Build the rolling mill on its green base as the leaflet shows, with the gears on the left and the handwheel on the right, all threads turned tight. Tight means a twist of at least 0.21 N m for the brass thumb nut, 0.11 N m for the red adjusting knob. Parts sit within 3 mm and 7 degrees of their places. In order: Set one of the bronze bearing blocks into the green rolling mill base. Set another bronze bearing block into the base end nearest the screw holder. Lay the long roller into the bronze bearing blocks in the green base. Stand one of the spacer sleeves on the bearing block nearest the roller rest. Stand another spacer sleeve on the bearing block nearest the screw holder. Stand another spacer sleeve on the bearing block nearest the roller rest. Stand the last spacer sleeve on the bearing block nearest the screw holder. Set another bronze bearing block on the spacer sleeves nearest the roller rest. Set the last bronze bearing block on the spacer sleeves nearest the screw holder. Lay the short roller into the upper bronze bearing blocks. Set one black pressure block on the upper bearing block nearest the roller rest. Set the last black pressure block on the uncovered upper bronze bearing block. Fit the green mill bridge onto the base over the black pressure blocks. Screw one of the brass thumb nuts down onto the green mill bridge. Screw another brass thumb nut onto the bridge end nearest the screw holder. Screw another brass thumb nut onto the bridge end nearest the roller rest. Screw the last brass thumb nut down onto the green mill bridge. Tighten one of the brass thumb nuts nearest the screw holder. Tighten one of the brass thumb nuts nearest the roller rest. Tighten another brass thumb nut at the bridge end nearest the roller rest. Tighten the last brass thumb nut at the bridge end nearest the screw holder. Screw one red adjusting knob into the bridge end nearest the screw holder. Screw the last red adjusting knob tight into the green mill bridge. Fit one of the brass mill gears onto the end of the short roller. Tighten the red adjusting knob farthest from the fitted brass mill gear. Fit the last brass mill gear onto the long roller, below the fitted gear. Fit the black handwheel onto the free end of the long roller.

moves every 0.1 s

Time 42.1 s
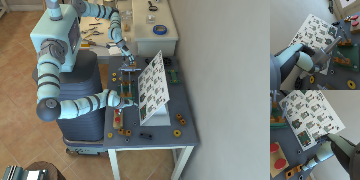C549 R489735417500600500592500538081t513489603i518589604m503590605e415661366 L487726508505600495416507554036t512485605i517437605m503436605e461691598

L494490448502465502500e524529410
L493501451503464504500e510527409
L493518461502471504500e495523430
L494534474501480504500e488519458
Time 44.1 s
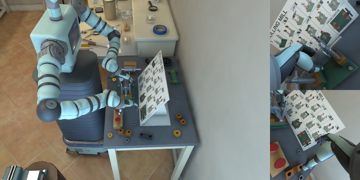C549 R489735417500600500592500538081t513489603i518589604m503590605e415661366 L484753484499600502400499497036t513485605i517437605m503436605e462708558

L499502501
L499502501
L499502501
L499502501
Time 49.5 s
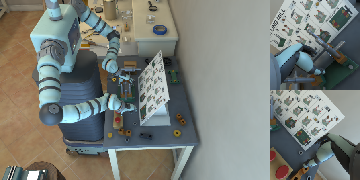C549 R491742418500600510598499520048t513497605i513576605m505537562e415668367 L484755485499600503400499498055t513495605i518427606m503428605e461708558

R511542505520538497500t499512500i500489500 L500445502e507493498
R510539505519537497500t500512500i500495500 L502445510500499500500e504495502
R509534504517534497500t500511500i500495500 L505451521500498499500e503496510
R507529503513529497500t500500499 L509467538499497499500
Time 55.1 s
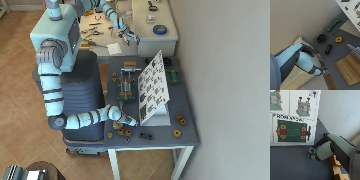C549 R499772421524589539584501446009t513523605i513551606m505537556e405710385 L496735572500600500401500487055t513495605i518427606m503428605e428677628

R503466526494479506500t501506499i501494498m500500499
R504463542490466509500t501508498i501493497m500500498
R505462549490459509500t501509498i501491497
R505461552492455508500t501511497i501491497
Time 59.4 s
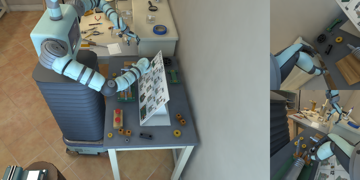C549 R490741499456590497497502600009t513523604i513551605m505537554e465692423 L496735573500600500401500487055t513495605i518427606m503428605e428677628

R499502499
Rt501508498i501494498
Rt501510498i501492498m500500499
R499499499t501511497i501491497
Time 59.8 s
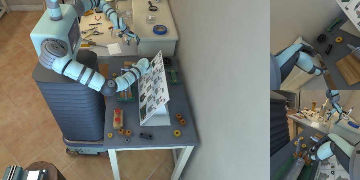C549 R490742499456590497497502600008t514523604i513551605m505537554e465692424 L496735573500600500401500487055t513495605i518427606m503428605e428677628

Rt501513496i502489496m500501499
R499497500497500500500
R500495500494500501500t501513496
R499496501t501509498i501492498
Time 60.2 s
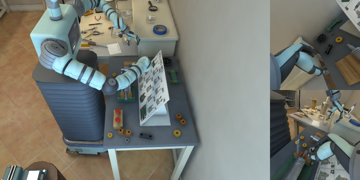C549 R490741499455589492497507600008t514524604i514551605m505538553e466691425 L496735573500600500401500487055t513495605i518427606m503428605e428677628

R499498501499500500500t500505499i500495499
R498499499m500499501
R498499498
R499500498500500500500t500505499
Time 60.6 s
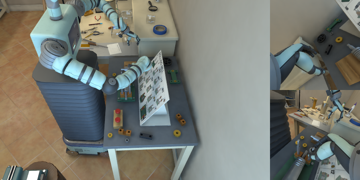C549 R490741499455589492497508600008t514524604i513552605m505537554e466690425 L496735573500600500401500487055t513495605i518427606m503428605e428677628

hold
hold
R500499499
R500500499
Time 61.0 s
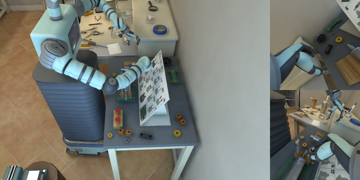C549 R491742499455589491496508600008t514523604i513552605m505537554e466691425 L496735573500600500401500487055t513495605i518427606m503428605e428677628

hold
R499500500
Rt500506498i501494498m500500501
R498500500
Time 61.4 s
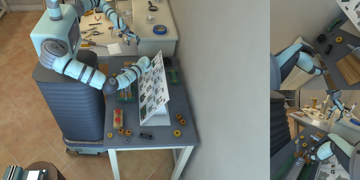C549 R490742499455589491496508600008t514524604i513551605m505537554e466691426 L496735573500600500401500487055t513495605i518427606m503428605e428677628

Rt500505499
R497499499i501495499
R498499498
hold
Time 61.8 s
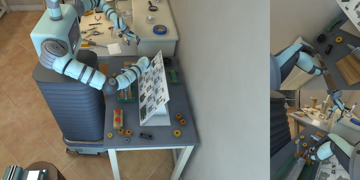C549 R490743499455589491496508600008t513524604i513552606m505537554e466691425 L496735573500600500401500487055t513495605i518427606m503428605e428677628

R500497499
hold
hold
hold
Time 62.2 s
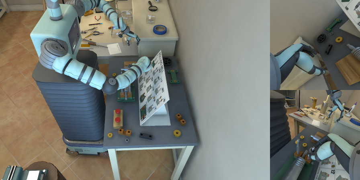C549 R490742499455589491497508600008t513524604i513552606m505537555e466691426 L496735573500600500401500487055t513495605i518427606m503428605e428677628

R499497499500500503500
R500495499500500506500
R500496499500500505500
R499498500
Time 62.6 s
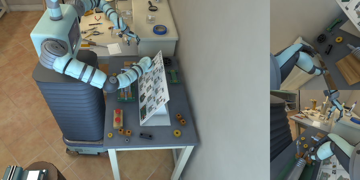C549 R491741499449586491496508600008t513524604i513552606m505537555e467690427 L496735573500600500401500487055t513495605i518427606m503428605e428677628

R498499500
R498500498
hold
R499499498
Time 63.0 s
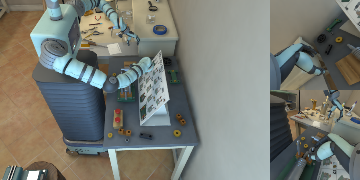C549 R490742499449586491496508600008t513524604i513552606m505537555e467690427 L496735573500600500401500487055t513495605i518427606m503428605e428677628

hold
R500499498
R500499499
R500499500
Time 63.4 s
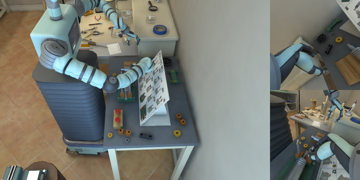C549 R491742499449586491496508600008t513524604i513552606m505537555e467690428 L496735573500600500401500487055t513495605i518427606m503428605e428677628

R499500501
hold
R498499500
R497499500
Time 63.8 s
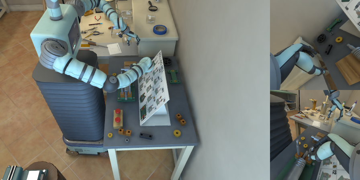C549 R491742499449586491496508600008t513524604i513552606m505537555e467691428 L496735573500600500401500487055t513495605i518427606m503428605e428677628

R497499499
R497499497
R498499497
R500499497
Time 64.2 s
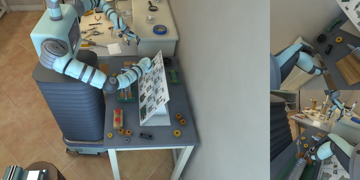C549 R490742499449586491496508600008t513524604i513552606m505537555e467691427 L496735573500600500401500487055t513495605i518427606m503428605e428677628

R501500498
Rt501505499i500492498
R500498499t502506498i501491497 L499498499
R499497500t501504499i501493498
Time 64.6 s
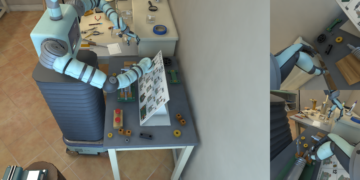C549 R491742499449586491496508600008t514524604i513552606m505537555e467691428 L496735573500600500401500487055t513495605i518427606m503428605e428677628

Rt500505499i501492497m500500499
Rt500504499i501494498
hold
Rm500500501
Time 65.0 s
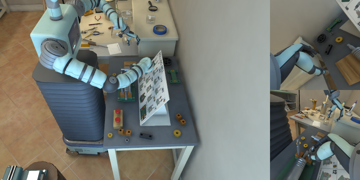C549 R491742499449586491496508600008t514523604i513552605m505537554e467691428 L496735573500600500401500487055t513495605i518427606m503428605e428677628

R499498499500500499500
R498496498501500496500
R498494498501500494500
R498496499501500496500
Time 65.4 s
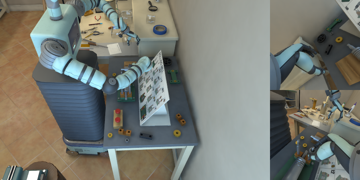C549 R490741499454589492496507600009t514523604i513551605m505537555e466691425 L496735573500600500401500487055t513495605i518427606m503428605e428677628

R498498501
R498499500
R498499499
R498499498
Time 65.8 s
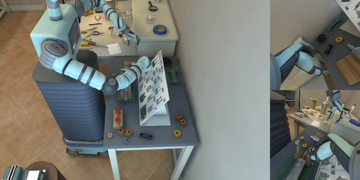C549 R490741499454589492496507600009t514523604i513551605m505537555e466691425 L496735573500600500401500487055t513495605i518427606m503428605e428677628

R499499497
R500499497
R501499498
R501499500
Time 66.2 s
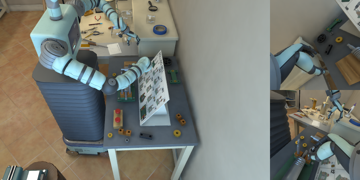C549 R491742499454589492496507600008t514523604i513551605m505537555e466691425 L496735573500600500401500487055t513495605i518427606m503428605e428677628

hold
R499499501
R498500501
hold
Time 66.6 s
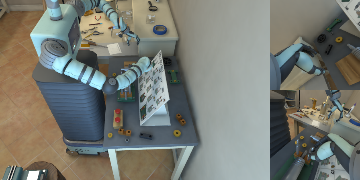C549 R491742499454589492496507600008t514523604i513551605m505537555e466691426 L496735573500600500401500487055t513495605i518427606m503428605e428677628

R497499500
R497499499
R497499497
R499499496
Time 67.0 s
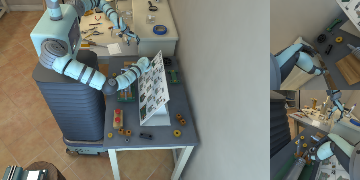C549 R490742499454589492496507600008t513523604i513552605m505537555e466691425 L496735573500600500401500487055t513495605i518427606m503428605e428677628

R500499497
R501499497t501506499i501492498
R501500498t501507498i501491497m500501499
R501500499t501508498i502489496
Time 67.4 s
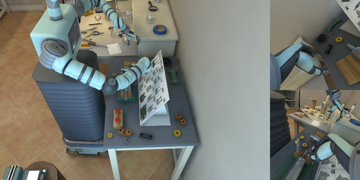C549 R491742499454589493497507600008t514525604i513552605m505537555e466691425 L496735573500600500401500487055t513495605i518427606m503428605e428677628

R501499500t501509498i502487496m500501498
R499499501t500510497m500500499
R498499501t500511497i502487496
R498498499t500510497i502489496
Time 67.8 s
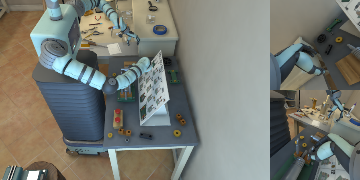C549 R491743500454589492496507600008t514524604i513551605m505538553e466691426 L496735573500600500401500487055t513495605i518427606m503428605e428677628

R498497498t500506499i501494498
R498498498t500505499i500495498
Rm500500501
Rt500505499
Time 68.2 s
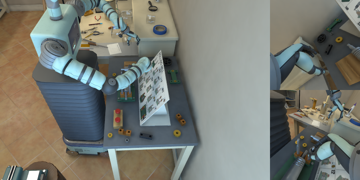C549 R490742499454589492496507600009t514524604i513552605m505538553e466691425 L496735573500600500401500487055t513495605i518427606m503428605e428677628

hold
R499500499
R499511499
R499523499
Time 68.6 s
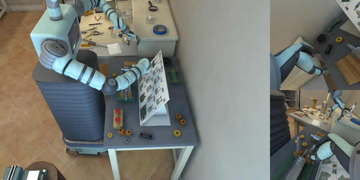C549 R490746499454589492496507600009t514524604i513552605m505538554e465693426 L496735573500600500401500487055t513495605i518427606m503428605e428677628

R499527499
R499525499t500507498i501492498
R499518499t500509498i501491498
R499510499t501510497i502489497m500500499
